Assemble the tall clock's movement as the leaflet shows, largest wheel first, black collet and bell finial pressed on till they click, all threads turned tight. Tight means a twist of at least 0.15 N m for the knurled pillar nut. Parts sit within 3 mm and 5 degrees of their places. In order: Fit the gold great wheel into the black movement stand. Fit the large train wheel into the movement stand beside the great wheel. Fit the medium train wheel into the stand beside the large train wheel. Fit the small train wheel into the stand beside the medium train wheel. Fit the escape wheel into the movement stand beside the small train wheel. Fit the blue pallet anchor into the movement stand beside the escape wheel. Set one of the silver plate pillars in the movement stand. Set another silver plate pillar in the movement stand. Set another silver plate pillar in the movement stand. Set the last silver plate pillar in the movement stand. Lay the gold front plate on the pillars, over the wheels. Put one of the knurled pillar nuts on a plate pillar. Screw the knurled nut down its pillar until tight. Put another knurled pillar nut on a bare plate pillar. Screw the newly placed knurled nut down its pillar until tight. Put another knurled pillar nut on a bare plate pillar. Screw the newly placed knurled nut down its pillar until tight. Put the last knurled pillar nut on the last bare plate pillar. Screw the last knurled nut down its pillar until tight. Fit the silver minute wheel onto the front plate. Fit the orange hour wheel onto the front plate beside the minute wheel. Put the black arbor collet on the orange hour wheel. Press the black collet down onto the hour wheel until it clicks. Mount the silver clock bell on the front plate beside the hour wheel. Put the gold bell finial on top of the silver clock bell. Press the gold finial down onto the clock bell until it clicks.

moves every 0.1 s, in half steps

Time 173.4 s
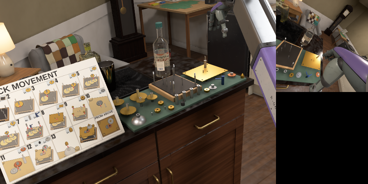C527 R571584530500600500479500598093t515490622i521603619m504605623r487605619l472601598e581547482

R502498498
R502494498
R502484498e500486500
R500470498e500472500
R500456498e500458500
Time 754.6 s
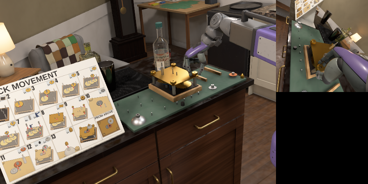C527 R547626531501600499404501529020t514529622i523564623m506563622r492531578l482532570e584578506

R503498496502618500500t502520493i499493498m499490497r500499496l502499496
R500498498504620501500r500499496l502499496
R500498498504620501500i499492498m500489496r500499496l502500496
R500498498502622498500r500499496l501499496
R500498498502622498500r500499496l501499496
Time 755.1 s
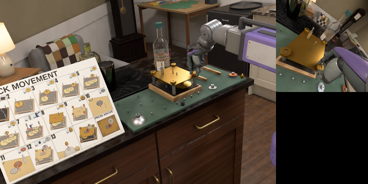C527 R547626531500600498476502597017t514531621i524563622m506563623r492529572l483530563e573578485

R500498498502622498500t503517494r500499496l501499496
R500498498502622498500r500499496
R500496500502620498500m499488495r500499496
R500496500500622498500t503517494r500499496l500501499
R500496500500622498500
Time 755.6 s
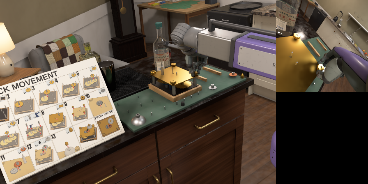C527 R547626531499600500572501569017t515532621i524563622m506563623r492528567l484530558e549578488

R500496498500616498500
R500496498500578498500r500501498l500501499
R502496498498534498500t502514495i499493498m500491496r500500498
R502496498t501505499i499497500m500496499r500500499
R502496498498498500500t500499500i500501500m500501500r500500501l500499501
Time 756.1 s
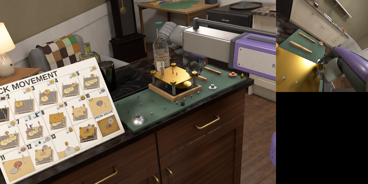C527 R546626531500600500595500531018t515531622i524564623m506564623r492528565l483531557e538578499

Rr500500501
R502498498t500499500
Ri500501500m500501500
Rt500498500i500502500m500502500
Rt500497500i500504500m500504500
Rt500497500i500503500r500500501l500500501
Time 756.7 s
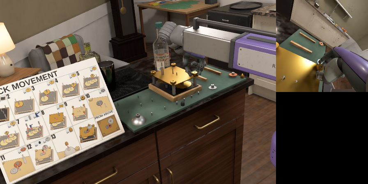C527 R546626530500600499595500532026t515527622i524568623m506568623r493528566l483530558e538578499

R502498500500498500500m500503500r500500503l500501505
R502498500500470500500t500498500r499503506
R502498498500432500500r499502506l500501508
R503498496500410500500r499502505
R503498496502402502500l499501504
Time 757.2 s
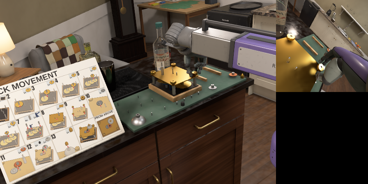C527 R546626531501600499570500571029t515526622i524569623m506570623r492530575l482531566e544578492

R502498498502402502500r500501502l500501502
R502498498502402502500m501498499r500501503l500501504
R502498498500400500500t500504500i500497500m501495499
R504498499502404502500t500507500i500493500m500495500
R504496499502432502500t500504500i500495500m500496500
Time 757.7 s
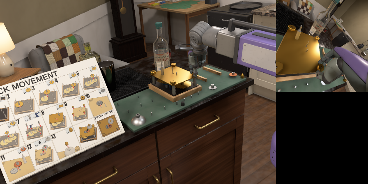C527 R546627531501600499495501600021t515529622i524565623m506566623r491532578l482532570e564578483

R502496498502468502500t500504500i499495499m500501500
Rt500504499i499498500m500498499
R502498498502502502500t501517494i498492498m500491497r500499496l501500498
R504498499500536500500t503524490i498489497m499488495l501499496
R502498498500578500500t503526488i498487496m499487495r500499496l502499496
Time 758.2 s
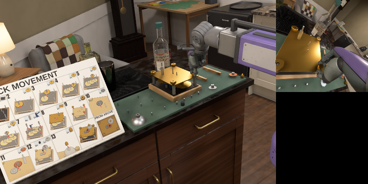C527 R546626530501600499503501600016t516532621i523562623m506565622r492531576l483531567e566578483

R502498500500588500500t503526488i498486496m499486494r500499496l502499496
R504496501502574500500t503529486i498484495m500483493r500499496l501500496
R504496499500560498500t503532483i497483494m500482491r500499496l501499496
R504498499500558498500t503527487i498487496m499484493r500499496l501499496
R504498499500556500500t503526488i498488497m498485494r500499496l501500497
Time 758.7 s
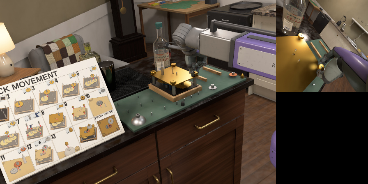C527 R546626531500600500560499580016t514533621i524561622m507565623r492529570l484530560e550578486

R505496497500556500500t505529485i498486495m498483492r500499496
R505498497498556500500t506532483i497485495m499480491r500499496l500501499
R505498497498558500500t507532483r500500496l500501499
R505498497498556500500r500500496l500501499
R505498497498554500500t510532483l500500499
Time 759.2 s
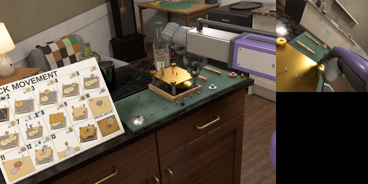C527 R546626531500600500591500542015t510533621i525561622m509565623r492529566l483531557e540578495

R503498496498538500500
R503498496498518500500t512532483r500500497
hold
hold
Rt508520492i497491497m497488495r500500499
Rt501504499i499498499m499498499r500500501
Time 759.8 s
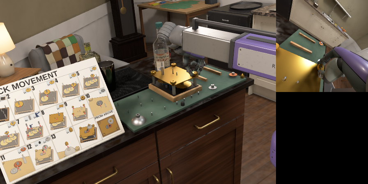C527 R546626531501600500595499531015t510533621i525561622m508566623r492528564l483531556e537578500

Rt500499500i500501500m501500500
Rm501501500
Rt500499500
R502498498i499500500m500501500r500500499
Rt500496500i500503500m501504500
Rt502492500i500509500m499507500r500500503l500499504
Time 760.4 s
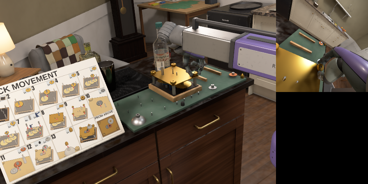C527 R546626531501600499595500531024t510529621i526565623m509570623r492528565l483531557e538578500

Rt504493501i499510500m498505500l499500508
Ri498506500m498501500r499502508l500500506
Rt503499500i498500500m499498499r499502507l500502509
Rt502500500m499498500r499501505l500502507
Rr500501503
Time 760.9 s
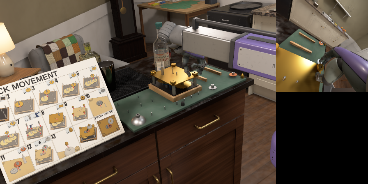C527 R546626531500600499595500531033t515524622i524571623m507572623r492530576l482532568e538578500

Rr500501502
Rl500501502
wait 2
R508484499500492500500t500503500i500499500m500496500
R516470499500484500500t500505500i500497500m500494500
R527466498502474500500i500497500
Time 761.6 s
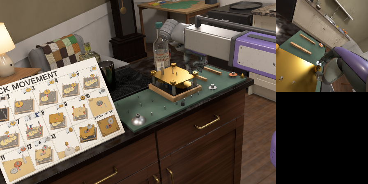C527 R548623531501600499593500538026t515527622i524569623m506567623r492531578l482532570e539575499

R533472499502466500500t500503500i500497500
R533482499500462500500t501503499i500499500m500498499
R529490499500460500500t501511496i499495499m500494497r500499497l501499498
R527496498500460500500t500500501i500499500m500501500r499500500l500500501
R529502499502462500500t500502500i500499500m500499500r499500500l500500501
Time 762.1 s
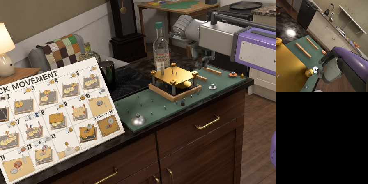C527 R555620531501600499575500566017t515533621i523566622m506564622r491531577l482532569e551573491

R529510499502462500500t501508497i500496499m500496499r500499497l501500498
R529518499500462500500t500497501i500500501m500502501r501500500l501501501
R529522499500462500500r500500501
R526528500500462502500
R527534498502460502500l500500501
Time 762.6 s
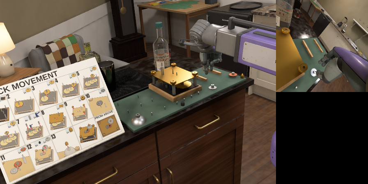C527 R561626531501600500549500587021t515530622i523566623m506566623r491531578l482533570e564577485

R527538498502462500500
R525540498502462500500
R522540500500466502500
R520532499500474502500
R514522500500482500500
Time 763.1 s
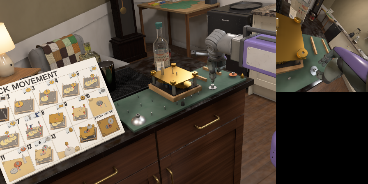C527 R566635531500600500522500597022t515529622i523566623m506566623r491531578l482532570e576585481

R508510499500490500500
R506506499500494500500
hold
hold
hold
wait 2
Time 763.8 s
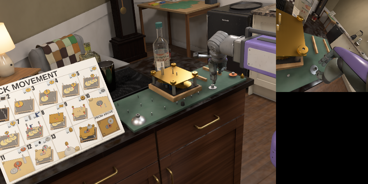C527 R567637531501600500518500598022t515529622i523566623m506566623r491531578l482532570e578587481

R498514500500498502500
R496528499
R496530499
R498522500
R502514498
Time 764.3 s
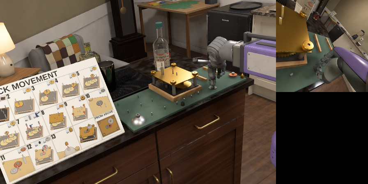C527 R566643531500600500517500598022t515529622i523566623m506566623r491531578l482532570e578591481

R502508498
hold
R502502500
hold
hold
R502498498
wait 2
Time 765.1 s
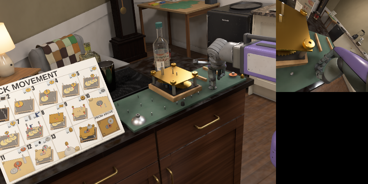C527 R566644531500600500518500598022t515529622i523566623m506566623r491531578l482532570e578592481

Rt500505500i500494499m500496500
Rt500506500i500492499m500494500
Rt500506500m500494500
Rt500500499m500499499
Rt500500499i500496499
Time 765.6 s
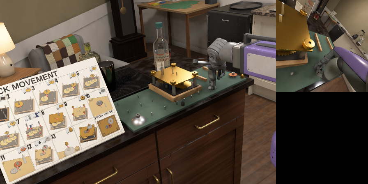C527 R566644531500600500518500598013t515532622i523558622m506563623r491531578l482532570e578592481

Ri500496499
Ri500496499
Ri500497499
Rt500501500i500501500
Rt500506499i499500500m500499500r500500497l501500499
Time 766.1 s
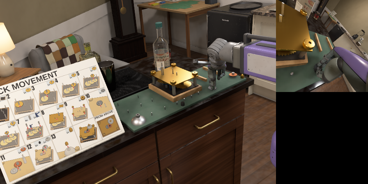C527 R566644531500600500518500598011t515532622i524555621m506562622r491531578l482532570e578592481

Rr500499496l501499497
Rt500504499i500498500r501499496l502499496
Ri500497499m500497499r500499496l501499496
Rt501503499m500496499r500499496
Rt501504499r500499496
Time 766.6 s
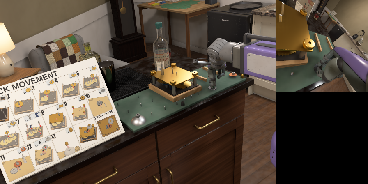C527 R566644531500600500518500598010t515534622i524555621m507562623r492530573l482531565e578592481

R502494498
R502478498
R502456500
R502440500
R500434500r500500498l501500499
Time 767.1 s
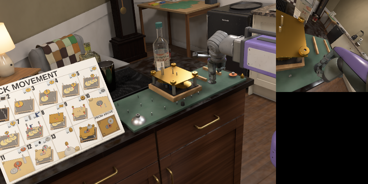C527 R566635531500600500518500598010t515534622i524555621m507562623r492529572l482531564e578586481

R494420499t501505498
R480410501500502500500t501506498m499496498r500500497
R446426507500510500500l501500499
R411456512500520500500i499497499r500500497
R390482516500522500500
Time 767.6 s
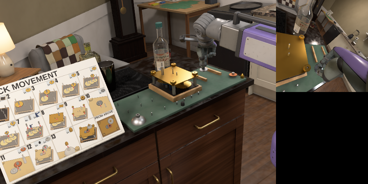C527 R553619532500600500526500596003t516538621i523553620m506559621r492529569l483530562e567572484

R386494516500522500500m500499500
R396500513500520500500
R413500512500518500500t499497502i501510503m501502502r499502509l499502509
R438500508500512500500t499500502i501507502m501499501
R463502504500506500500t499502501i501504501m500497501
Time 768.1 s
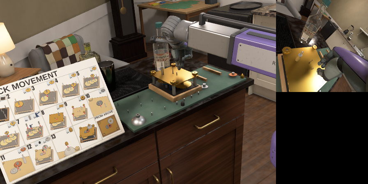C527 R531619536501600500540500592006t515538622i524559622m507559623r491531577l482532569e541572490

R482502501t500505500i500498500m500495500
R492500501t500505500i500499500m500495500
Rm500495500
Ri500497499
Rt500499500m500499500
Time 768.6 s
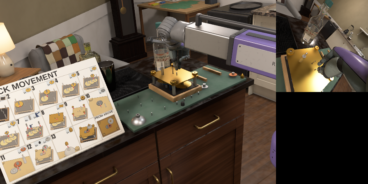C527 R529620536501600500540500592000t515543622i524556621m506553623r491531578l482532570e538572491

R512496498500498500500t500494499i500501500m500505499
R527492496500494500500t500491499i500506501m500509499
R544492493498484502500t500489500i500509502m500511500
R556494493498472502500t500491500i500508501m500509500
R564498492496466501500
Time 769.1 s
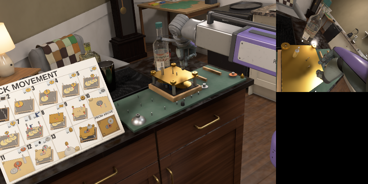C527 R537619535500600499527501596020t515530622i524565623m506565623r491531578l482532570e548571489

R570500491496464501500
R571506489496464501500
R568516491496466501500
R562526492496472501500
R556532493498478500500
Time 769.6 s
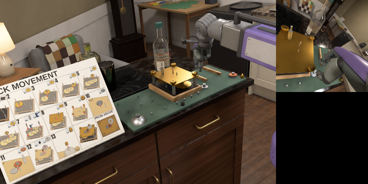C527 R553623533500600495499505600022t515529622i524566623m506566623r491531578l482532570e569573487

R550538492498482500500
R546542493498484500500
R541544495498486500500
R539544496500488500500
R531534495500490500500
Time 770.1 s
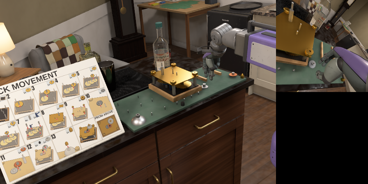C527 R564634531501600494486506599022t515529622i524566623m506566623r491531578l482532570e581582485

R523524496500492500500
R515514496
R508506499500498502500
R504502499
R504500499
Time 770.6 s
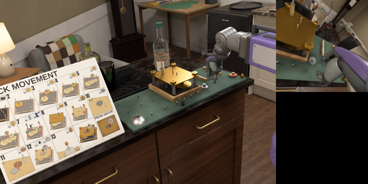C527 R566637531501600493483507598022t515529622i524566623m506566623r491531578l482532570e585585485

hold
hold
hold
R489496506498498498500
R473492514
R467494517
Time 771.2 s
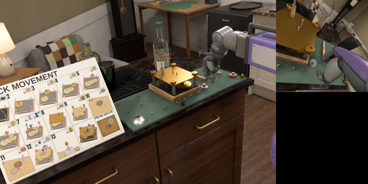C527 R563636533502600493482508598022t515529622i524566623m506566623r491531578l482532570e583585487

R469498515
R478502511
R487502506
R493502503
R498502502
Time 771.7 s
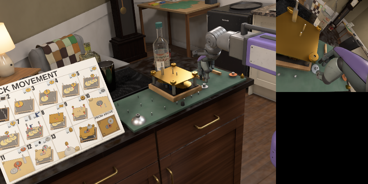C527 R558637535502600493482508598022t515529622i524566623m506566623r491531578l482532570e578585490

hold
hold
R502498500
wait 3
R502514498
R502526498
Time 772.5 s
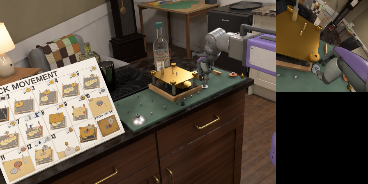C527 R558639535502600493482507598022t515529622i524566623m506566623r491531578l482532570e578586490

R502528500
R502520500500500502500
R502512500
R502508498
hold
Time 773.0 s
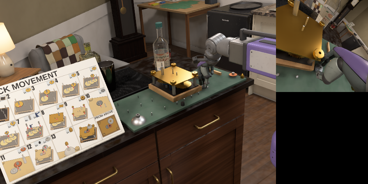C527 R558643535501600493482507598022t515529622i524566623m506566623r491531578l482532570e578590490

hold
hold
R502500500
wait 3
Rt500503500i500498500m500497500
Rt500504500i500497500m500496500
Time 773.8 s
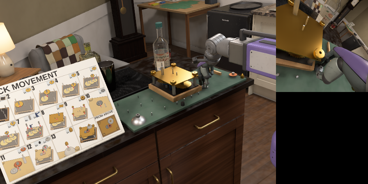C527 R557644535501600493482508598020t515530622i524565623m506565623r491531578l482532570e578591490

R502498498t500504500i500496500m500496500
Rt500504500i500496500m500495500
Ri500496499m500495500
Rt500499500i500496499m499500500
Rm500502500
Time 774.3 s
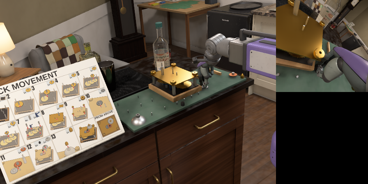C527 R557644535501600493482507598011t515533622i524559622m506560623r491531578l482532570e578591490

Ri500500501
hold
hold
Ri500497499
Ri500495499
Ri500497499
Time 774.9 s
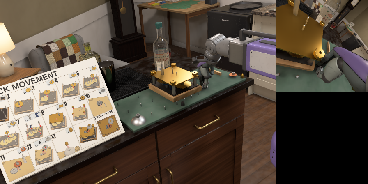C527 R557644535501600493482508598012t515532622i524557622m506562623r491531578l482532570e578591490

Ri500502500
Ri500499500
Ri500496499
Rt500504499i500498499m500498499r500500499
Rt501509497i499497499m500495498r500499496l501499498
